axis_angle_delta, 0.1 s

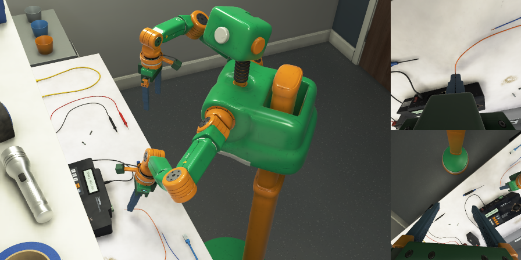R 327 39 270, 0 0 -100, 0 100 0, 80. L 287 306 38, 30 16 -94, -46 89 0, 0. Camera -226 1249 1353, 23 -70 -68, -94 -35 4

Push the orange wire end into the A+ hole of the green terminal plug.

right position: 0.0 0.0 0.0
left position: 1.4 -0.5 -0.2; rotation: 0.00 0.01 1.00 10.0; gripper: 0.0
